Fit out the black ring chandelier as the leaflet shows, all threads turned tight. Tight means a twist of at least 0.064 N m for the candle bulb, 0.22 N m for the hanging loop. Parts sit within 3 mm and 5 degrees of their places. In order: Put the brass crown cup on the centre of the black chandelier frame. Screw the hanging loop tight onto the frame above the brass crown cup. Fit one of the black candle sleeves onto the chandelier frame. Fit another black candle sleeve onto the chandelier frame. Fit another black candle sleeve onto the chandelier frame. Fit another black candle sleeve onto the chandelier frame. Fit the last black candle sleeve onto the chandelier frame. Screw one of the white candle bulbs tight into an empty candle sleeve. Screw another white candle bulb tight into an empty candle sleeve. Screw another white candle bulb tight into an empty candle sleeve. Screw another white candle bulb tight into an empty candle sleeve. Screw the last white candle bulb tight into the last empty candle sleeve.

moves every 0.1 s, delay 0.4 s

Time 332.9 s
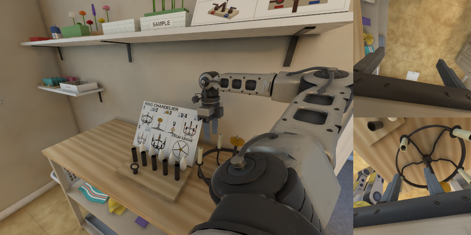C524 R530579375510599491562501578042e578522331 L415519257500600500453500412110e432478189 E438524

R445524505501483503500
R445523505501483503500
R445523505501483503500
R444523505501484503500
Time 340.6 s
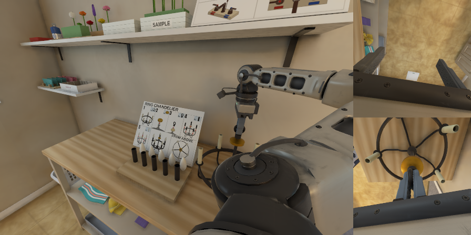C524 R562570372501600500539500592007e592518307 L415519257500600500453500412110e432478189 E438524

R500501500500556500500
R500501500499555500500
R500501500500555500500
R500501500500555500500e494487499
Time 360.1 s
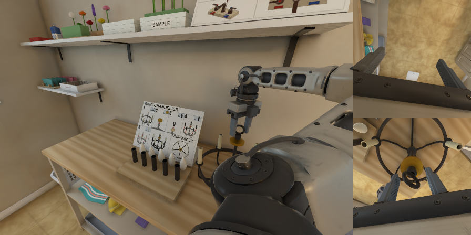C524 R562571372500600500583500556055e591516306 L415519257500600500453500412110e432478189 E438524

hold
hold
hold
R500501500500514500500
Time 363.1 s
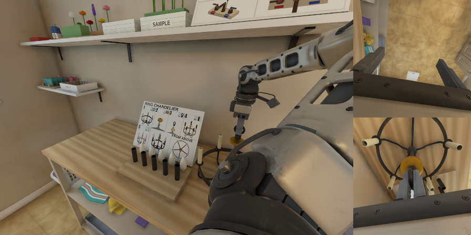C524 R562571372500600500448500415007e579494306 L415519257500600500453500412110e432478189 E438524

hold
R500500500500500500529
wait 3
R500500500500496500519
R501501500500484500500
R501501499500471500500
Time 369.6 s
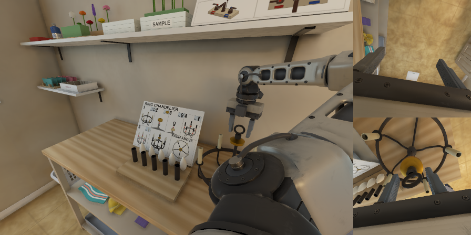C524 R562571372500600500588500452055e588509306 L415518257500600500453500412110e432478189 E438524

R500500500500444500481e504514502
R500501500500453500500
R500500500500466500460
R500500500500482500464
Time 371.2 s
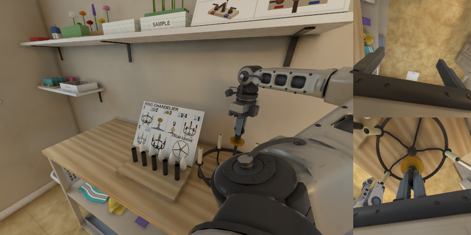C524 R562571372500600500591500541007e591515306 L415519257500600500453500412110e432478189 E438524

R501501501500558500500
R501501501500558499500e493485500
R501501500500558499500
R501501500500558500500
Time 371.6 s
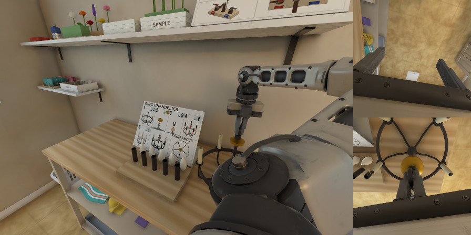C524 R562571372500600500589500455007e588509306 L415518257500600500453500412110e432478189 E438524

R501501500500558500500
R502501500500556499500e488484501
R502501500499546500500
R502501500499534500500
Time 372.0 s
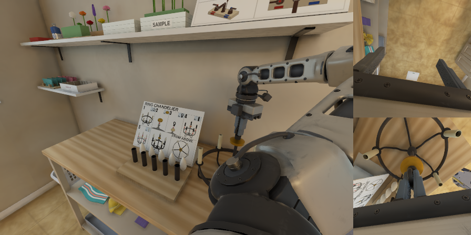C524 R562571372500600500522500402007e585502305 L415519257500600500453500412110e432478189 E438524

R501501500500519499500
R501501500500507499500
hold
hold
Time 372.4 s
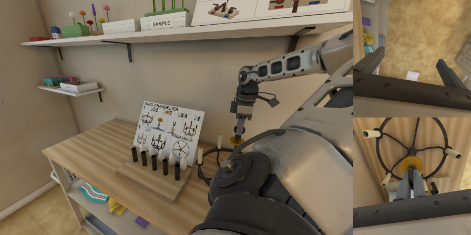C524 R562571372500600500454500411007e580496306 L415519257500600500453500412110e432478189 E438524

R502501499499499500529
hold
hold
hold
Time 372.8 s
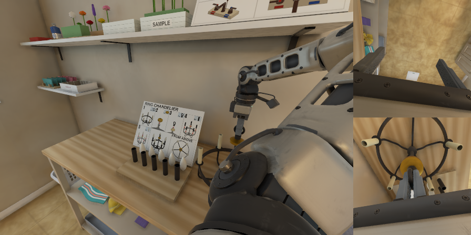C524 R562571372500600500448500415007e579495306 L415519257500600500453500412110e432478189 E438524

R499500501500498500519
R499500501500487500500
R500500500500473500500
R500500500500458500500
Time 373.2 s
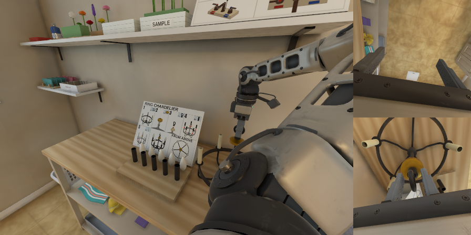C524 R562572372500600499448499414036e579495306 L415518257500600500453500412110e432478189 E438524

R500500500500447500500e514518498
R500500500500443500500
R500500500500442500500
R500500500500442500500
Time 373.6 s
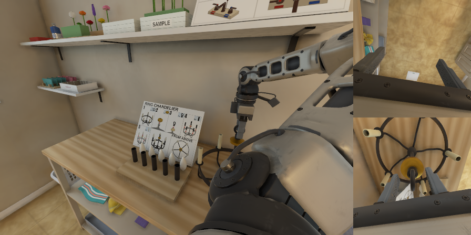C524 R562572372500600499485499401055e582498306 L415519257500600500453500412110e432478189 E438524

R500500500500443501500e509518500
R500500500500443501500
R500500500500442500500
R500500500500442500500
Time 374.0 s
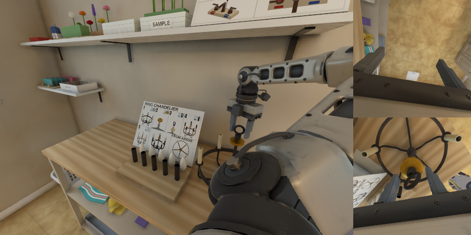C524 R562572372500600500567499426055e587506306 L415519257500600500453500412110e432478189 E438524

R499500500500443500500e506515502
R500500500500443500500
R500501500500444500481
R500501500500453500500
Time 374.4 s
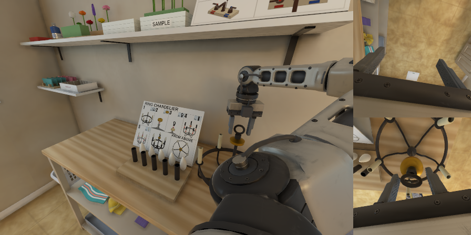C524 R562571372500600500600500505055e590512306 L415518257500600500453500412110e432478189 E438524

R500500500500465500460e502509502
R500500500500481500464
hold
hold
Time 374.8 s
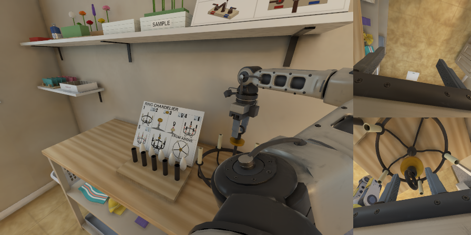C524 R562572372500600500565500576036e592517307 L415519257500600500453500412110e432478189 E438524

hold
hold
R500501500500513500500
R500501500500527500500
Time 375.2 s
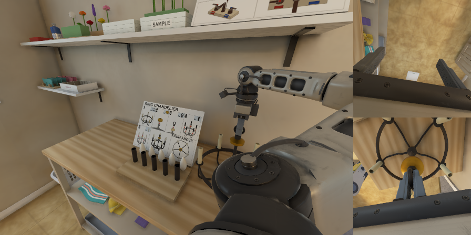C524 R562571372500600500551500586007e592519307 L415519257500600500453500412110e432478189 E438524

R500502500500540500500
R500502500500549500500e497491499
R500502500500553500500
R501502500500554500500
R501502500500554500500e496489499
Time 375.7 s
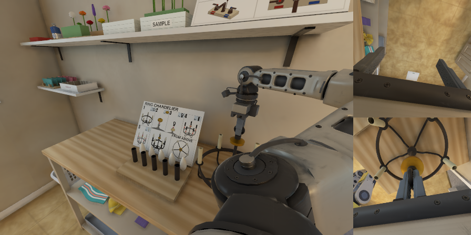C524 R562571372500600500579500562007e591516307 L415519257500600500453500412110e432478189 E438524

R501502500500554500500
R501502500500554500500
R501502500500553499500
R501503500500553499500e493487500
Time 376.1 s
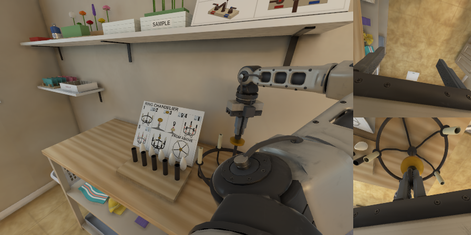C524 R562571372500600500599500486007e590512306 L415518257500600500453500412110e432478189 E438524

R501503500500554500500
R501503500500554500500
R501503500500552499500e491486501
R501503500499540499500
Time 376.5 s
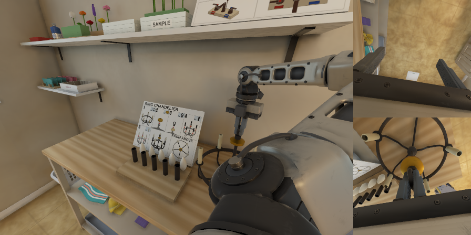C524 R562571372500600500558500419007e587505306 L415519257500600500453500412110e432478189 E438524

R501503500499527500500
R501503500500522500500
R501503500500521500500
R501503500499521500500
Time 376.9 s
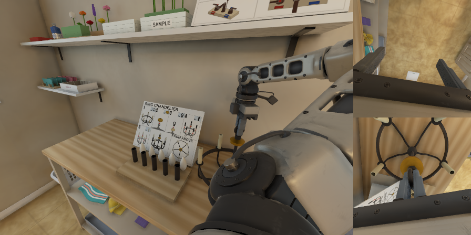C524 R562572372500600500489500401007e583500306 L415519257500600500453500412110e432478189 E438524

R501503500499520500500
R501503500500513499500
hold
R501503500499503500500
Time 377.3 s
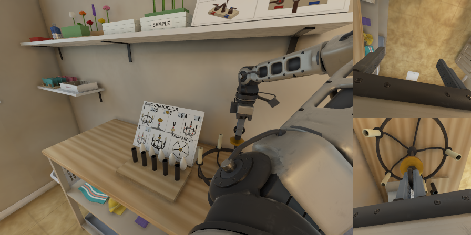C524 R562572373500600500459500409007e581497306 L415519257500600500453500412110e432478189 E438524

hold
hold
R500501501500500500500
hold
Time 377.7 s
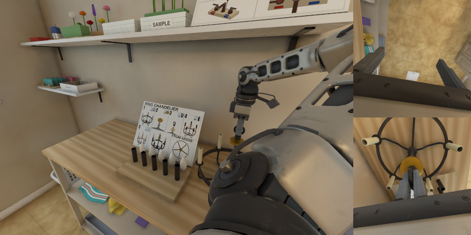C524 R562572372500600500450500413007e580495306 L415519257500600500453500412110e432478189 E438524

hold
hold
R500500500500500500500
hold
hold
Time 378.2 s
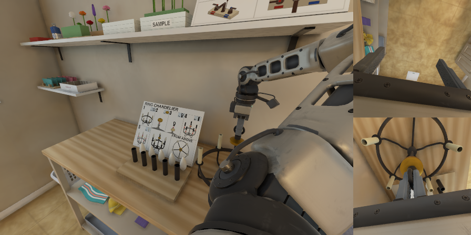C524 R562572372500600500451500413007e580495306 L415519257500600500453500412110e432478189 E438524

hold
R500500500500501500527
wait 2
R500500500500500500500
hold
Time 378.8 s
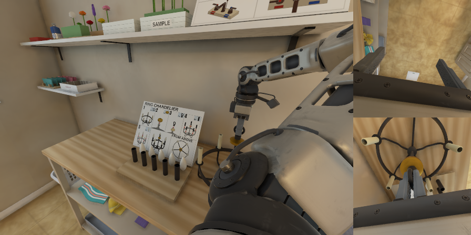C524 R562572372500600500451500413022e580495306 L415519257500600500453500412110e432478189 E438524

hold
R501489500500502500500
R501477500
R500467500e505503494
R497463500e512513496
R491473500500499502500e512515500
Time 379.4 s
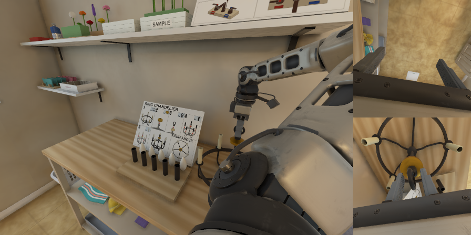C524 R562570372500600500449500414034e579495305 L415519257500600500453500412110e432478188 E438524

R483488501501496503503e510517504
R471505502502493505500e512525509
R461518503503492507500e510525512
R452526503504490509500e505520514
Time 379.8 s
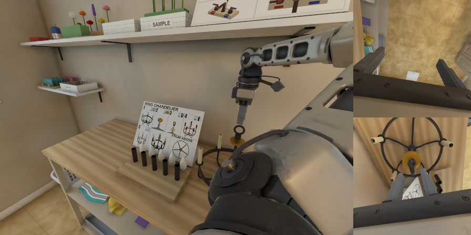C524 R560556372499600500449500414034e583498304 L415519257500600500453500412110e432478189 E438524

R446530503504488511500e502518517
R445531503504488511500e499519521
R445531502504488511503
R445531502503488512500
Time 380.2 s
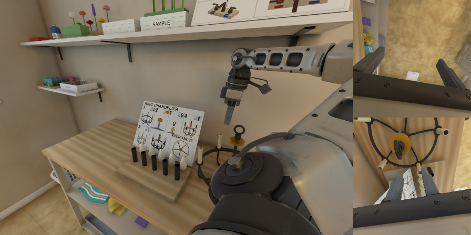C524 R544562373488599504461499408037e586508309 L415518257500600500453500412110e432478189 E438524

R447533502502488512500
R453539501502488511500
R462546501502489511500
R476549500502491510500
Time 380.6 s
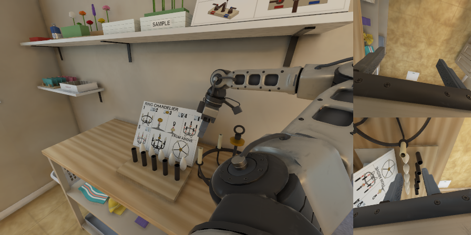C524 R519576374470595505479499402040e584516319 L415519257500600500453500412110e432478189 E438524

R488547500501493508500e493518513
R496537500501495505500e495514509
R499525500501497503500e496508506
R501512500e498504503
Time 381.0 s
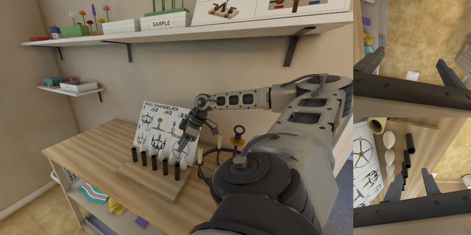C524 R502595374455589501496499400040e579524329 L415519257500600500453500412110e432478188 E438524

hold
R501500500
hold
R500501500
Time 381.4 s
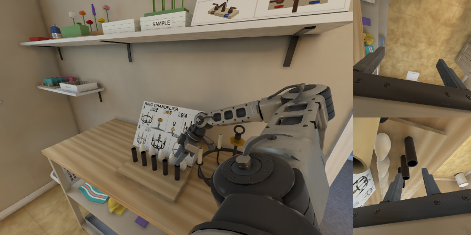C524 R501607374450587499501500400040e578529332 L415519257500600500453500412110e432478189 E438524

R500507498
R501515496
R501520497
R500521499
R500517500
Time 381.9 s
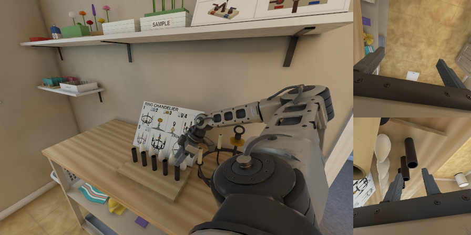C524 R501609374450587500501500400040e578529333 L415519257500600500453500412110e432478189 E438524

R500511500
R500505500
hold
hold
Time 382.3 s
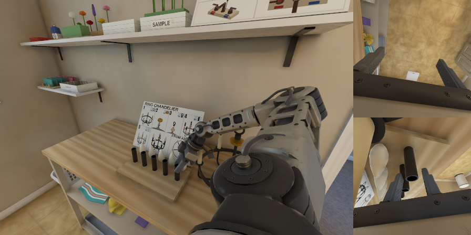C524 R501617373450587500501500400040e575530335 L415519257500600500453500412110e432478188 E438524

R500500500500500500481
hold
hold
hold
hold
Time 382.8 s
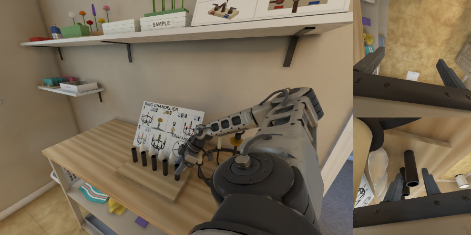C524 R501618373450587500501500400040e575531335 L415519257500600500453500412110e432478189 E438524

R500500500500500500496
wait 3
Re495493503
Re493489504
Re491488505
Re491489505
Re490489505
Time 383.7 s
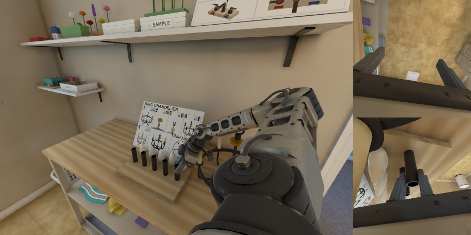C524 R501618373450587500501500400024e574529336 L415519257500600500453500412110e432478189 E438524

Re491490504
Re491490504
Re492490503
Re490491504
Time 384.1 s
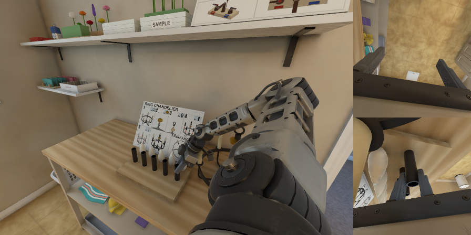C524 R501618373450587499501500400024e570524338 L415519257500600500453500412110e432478189 E438524

Re490491504
Re489491504
Re490491503
Re490492503
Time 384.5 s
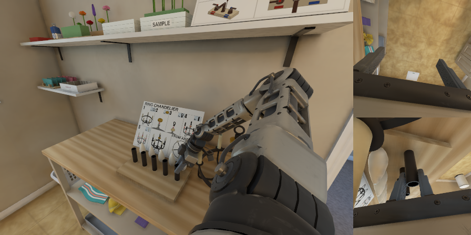C524 R501618373450587499501500400024e566520339 L415519257500600500453500412110e432478189 E438524

hold
Re496497501
hold
hold
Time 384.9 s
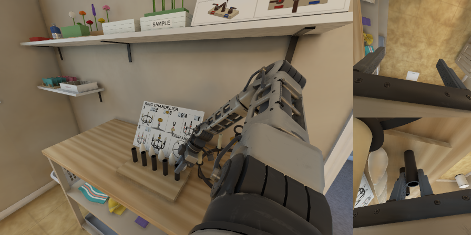C524 R501618373450587500501500400024e562516341 L415519257500600500453500412110e432478189 E438524

R500498500
R500488500
R500477499500499500500
R503466497500496500500
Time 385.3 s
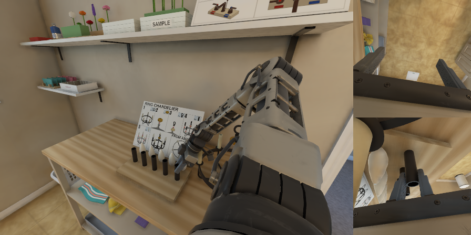C524 R501618373450587500501500400024e561515341 L415518257500600500453500412110e432478189 E438524

R506461494500491500500
R512467489499482500500
R518475484499474500500
R524478479500467501500
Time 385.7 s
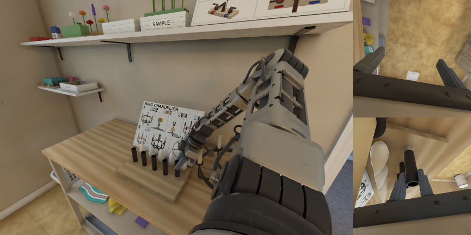C524 R501609373450587499504500400024e561508337 L415518257500600500453500412110e432478189 E438524

R528478476500462500500
R531477475500460500500
R531477475500459500500
R532477475500459500500
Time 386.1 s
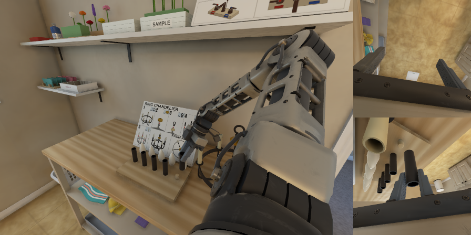C524 R509596366454586480540500408024e566502331 L415518257500600500453500412110e432478189 E438524

R533477476500459499500
R533477477500459499500
R532477478499459500500
R532478479499461500500
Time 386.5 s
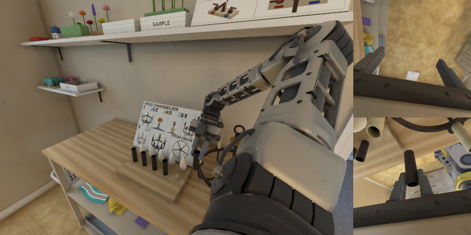C524 R523586355474587458586501449024e569499326 L415518257500600500453500412110e432478189 E438524

R530480482500463500500e509493481
R524488486500468500500
R517497490500475499500
R510507495500481499500
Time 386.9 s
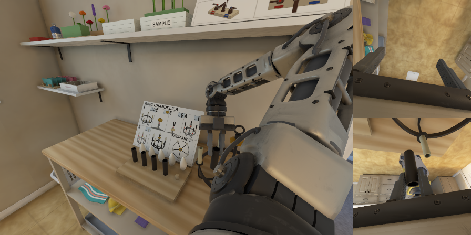C524 R538575345504587450600501508024e571495319 L415518257500600500453500412110e432478189 E438524

R504513499500486500500
R501509500499492501500
R500503500
hold
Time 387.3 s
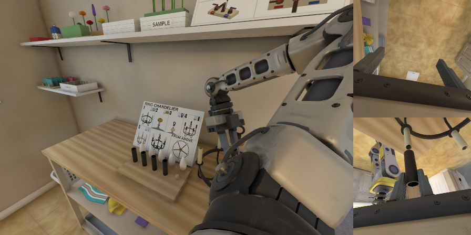C524 R546573341524587456588500547024e574494314 L415519257500600500453500412110e432478189 E438524

hold
hold
R500502500501500499500
R500505499
R499506499
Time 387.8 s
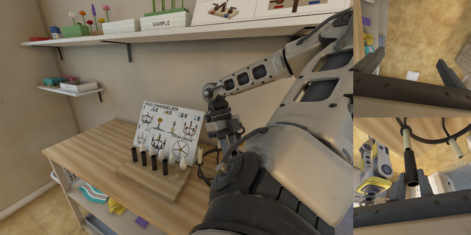C524 R546576341526587457585501553024e574495316 L415519257500600500453500412110e432478189 E438524

R499505500
R500505500500500499500
R500506500
R499506500
R500500500
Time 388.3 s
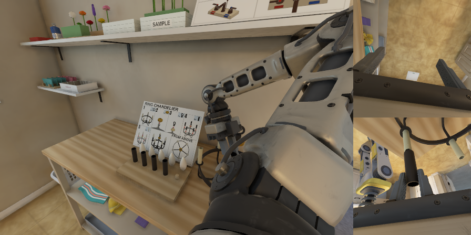C524 R546578340527587458584500554024e573495316 L415519257500600500453500412110e432478189 E438524

hold
hold
hold
hold
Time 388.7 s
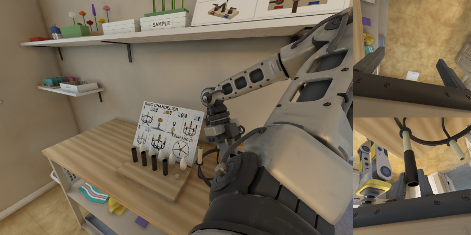C524 R546579340528586458584498554024e573496318 L415519257500600500453500412110e432478189 E438524

hold
R499496501
R499493501
R500495501
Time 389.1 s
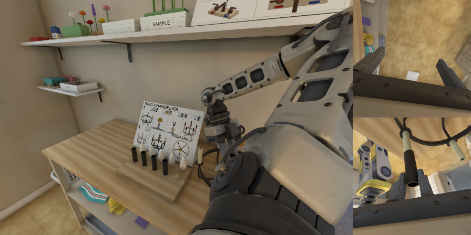C524 R546579340528586458584499554024e573495317 L415518257500600500453500412110e432478189 E438524

hold
hold
R499500500
hold
